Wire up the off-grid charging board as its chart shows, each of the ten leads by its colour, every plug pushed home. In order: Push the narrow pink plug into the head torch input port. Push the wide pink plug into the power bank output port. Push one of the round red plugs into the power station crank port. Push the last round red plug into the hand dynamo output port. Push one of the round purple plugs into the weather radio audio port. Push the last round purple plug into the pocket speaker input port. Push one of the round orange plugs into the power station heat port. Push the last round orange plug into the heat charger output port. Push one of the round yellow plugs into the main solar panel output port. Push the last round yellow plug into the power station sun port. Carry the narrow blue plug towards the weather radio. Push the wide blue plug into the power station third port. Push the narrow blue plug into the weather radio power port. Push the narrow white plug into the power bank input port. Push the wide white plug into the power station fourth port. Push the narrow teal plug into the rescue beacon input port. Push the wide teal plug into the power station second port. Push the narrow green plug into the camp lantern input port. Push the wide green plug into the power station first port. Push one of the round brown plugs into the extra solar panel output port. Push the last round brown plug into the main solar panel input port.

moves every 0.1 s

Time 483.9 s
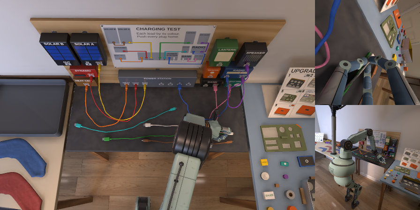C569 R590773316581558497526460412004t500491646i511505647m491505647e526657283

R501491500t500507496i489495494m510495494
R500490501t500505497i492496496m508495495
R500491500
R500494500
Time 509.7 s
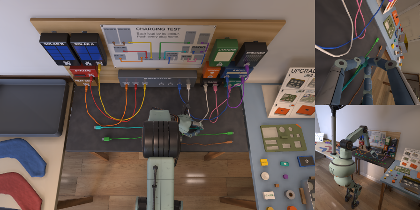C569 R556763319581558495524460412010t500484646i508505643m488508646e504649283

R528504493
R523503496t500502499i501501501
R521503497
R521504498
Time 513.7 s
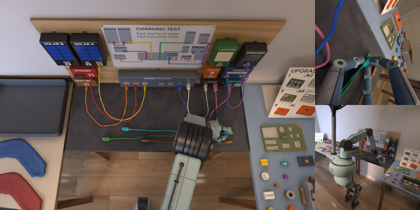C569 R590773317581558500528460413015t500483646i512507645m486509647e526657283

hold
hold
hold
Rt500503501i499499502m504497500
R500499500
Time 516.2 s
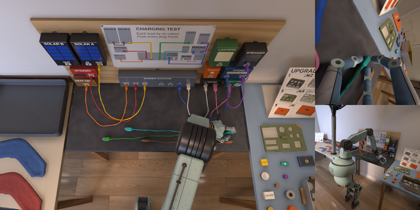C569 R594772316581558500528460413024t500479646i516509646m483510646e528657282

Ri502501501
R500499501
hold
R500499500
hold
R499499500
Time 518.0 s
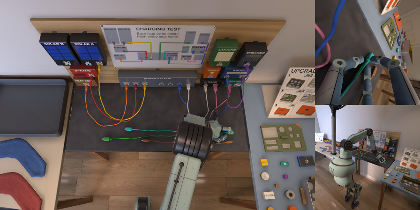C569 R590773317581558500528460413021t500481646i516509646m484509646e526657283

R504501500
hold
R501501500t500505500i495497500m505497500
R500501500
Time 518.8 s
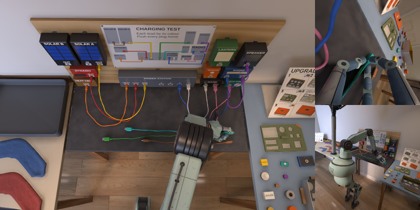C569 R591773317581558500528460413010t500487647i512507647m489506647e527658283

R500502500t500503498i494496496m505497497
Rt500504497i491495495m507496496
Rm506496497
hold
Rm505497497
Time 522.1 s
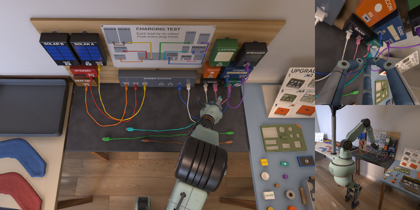C569 R572738344547551572587459472004t500489646i508504646m491505646e525628264

R488490522501483499500
R490494520502485499500
R494497516502488500500
R497499512501490500500
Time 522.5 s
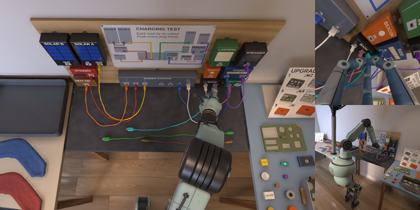C569 R567734354528549583591458494002t500489646i506503644m491505646e528628264

R499499510501492499500t500506497i494497497m508495495
R499500509501492499500t500505498i496498498m507496496
R500501510501492500500
R501502510501492500500
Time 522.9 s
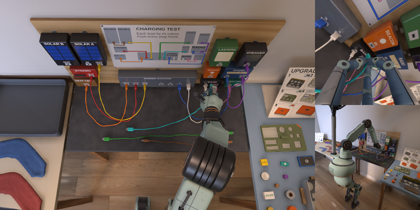C569 R566734358519547586590457503002t500489646i506503644m491505646e530631265

R501502510501492500500
R501502509501493500500
R500502508501493499500
R500501507501494499500
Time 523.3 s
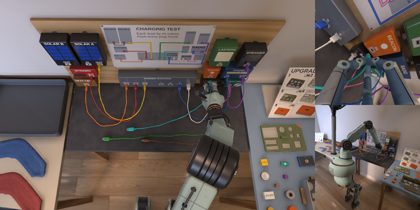C569 R566735362510546588589457513002t500489646i506503644m491505646e534634266

R500501504500496500500
R500500502
R500500501
hold
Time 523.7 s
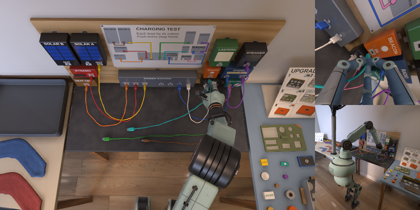C569 R566735364506546589588457517002t500489646i506503644m491505646e535635267

hold
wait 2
R501501500506499499500
R501502500511499499500
R501502499513500499500
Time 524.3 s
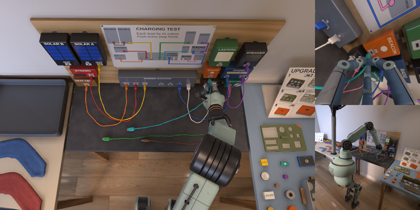C569 R566736364505539592588455514002t500489646i506503644m491505646e536638268

R501502499513500499500
R501502500511500499500
R500501500508500499500t500506497i495497497m508495495
R500501500505500499500i496498498m507496496
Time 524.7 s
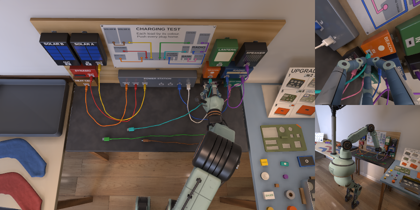C569 R566736364506524597587452507002t500489646i506503644m491505646e539643271

hold
hold
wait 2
R499499501
R499499503500499499500
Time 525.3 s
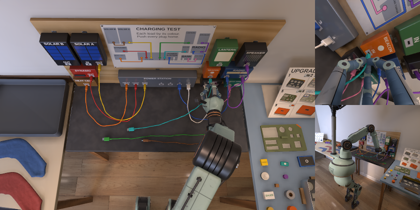C569 R566736364506522597587451506002t500489646i506503644m491505646e539644271

R500500504
R502501503
R502501503
R501501503
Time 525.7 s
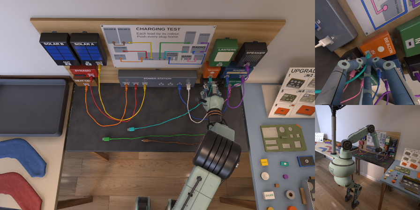C569 R567736366505522597587450507002t500489646i506503644m491505646e539645272

R500500503
R500500504t500507497i494497497m509495495
Rt500507496i493496496m510494494
Rt500508496m511494494
hold
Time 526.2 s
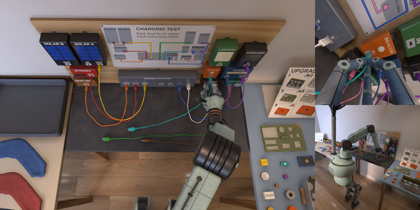C569 R567736366505522597587450506002t500490646i505503644m491505646e539645272

hold
R500500504
R500500506
R500500507
R500500507
hold
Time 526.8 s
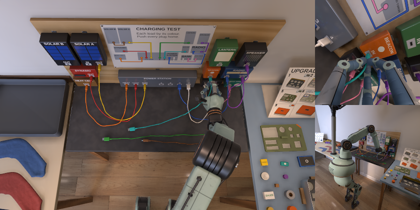C569 R567736366505522597587450507002t500490646i505503644m491505646e539646272

R499500506
hold
hold
R500500507
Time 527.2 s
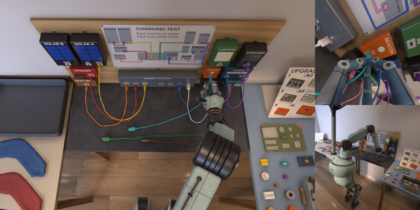C569 R567736366505522597587450506002t500490646i505503644m491505646e539646272

R500500508
R499500509
R499500508
R500500508
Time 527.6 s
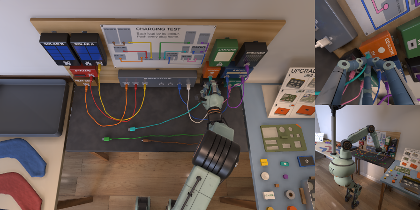C569 R567736367506522597587450506002t500490646i505503644m491505646e539646273

R500500509
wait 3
R500500506t500506497i495497497m509495495
R500500504t500500499i502501500m502499498
Rt500493500i510506502m494504500
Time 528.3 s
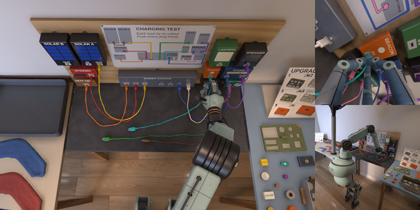C569 R567736367505522597587450506002t500489646i505503644m491505646e539646272

R500500503t500490501i512507503m491505501
R500500501t500490502i512507503m490506502
R500500499t500493501i506503501
Rt500498500m498501500
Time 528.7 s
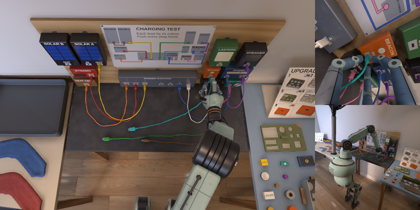C569 R567736368505522597587450507024t500479647i517510647m483510647e539646273

R500500498t500501500
R500499497
R500497495
R500494492499497499500
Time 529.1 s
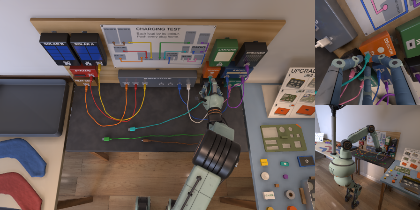C569 R567736366505522597587450506026t500479647i518510646m482510647e539645272

R500491489498493499500
R499490487497490499500
R497491486497489498500t500499500
R489494486497488497500
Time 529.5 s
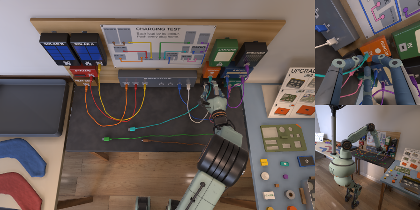C569 R566732361494526596584449519026t500479647i518510646m482510647e542640267

R481499485497486497500t500498500i501501500m499501500
R472503485496484498500
R466506484496483498500t500498500i502501500m498501500
R463507484496482497500
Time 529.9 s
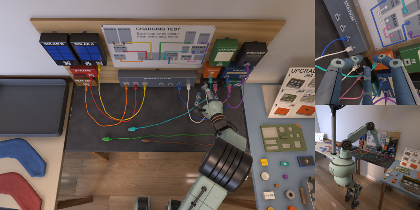C569 R556732355476531592577447537028t500478647i519511646m481511647e542637265

R462509483496481497500
R463510483496482497500
R462511484496482497500
R462512484496481497500
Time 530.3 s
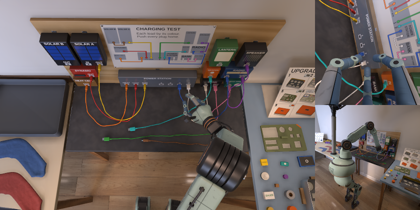C569 R537737346453538579559447561031t500476647i520511646m480511647e540636265

R462513484496481497500
R463513484496482497500
R462513484496482497500
R463513484496482497500
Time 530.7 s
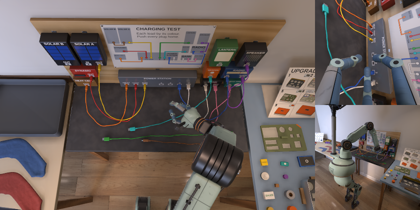C569 R520743339435545562538448577031t500476647i520511646m480511647e536637268

R463513485496482497500
R463514485497482497500
R464514485497482498500
R464515485496482498500
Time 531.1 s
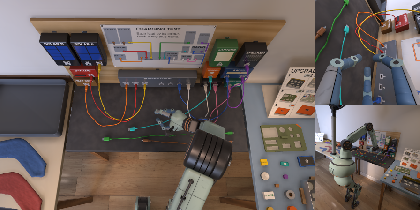C569 R503749331423550540513451586031t500476647i520511646m480511647e531640272

R464516485496482497500
R464517485497482497500
R464518485497482497500
R467516487497483498500
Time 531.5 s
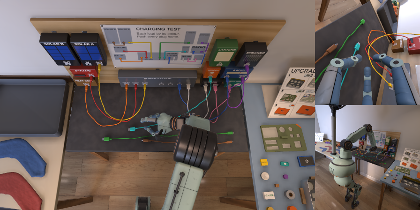C569 R487757324418555516487456589031t500476647i520511646m480511647e524644277

R472514489498485498500
R479513492498488498500
R486511495498491499500
R490510498499492499500
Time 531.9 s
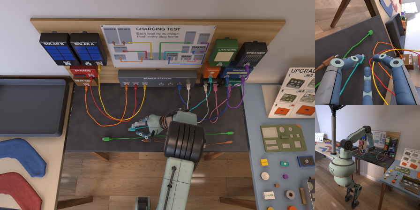C569 R478762320418557500471459586031t500476647i520511646m480511647e519649281

R492511499499493499500
R493510499499494499500
R495508500500495499500
R497505500500496499500
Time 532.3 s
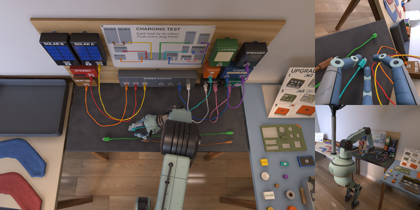C569 R475767319419558490461460583031t500476647i520511646m480511647e516654284

R498502500
R499501500
hold
hold
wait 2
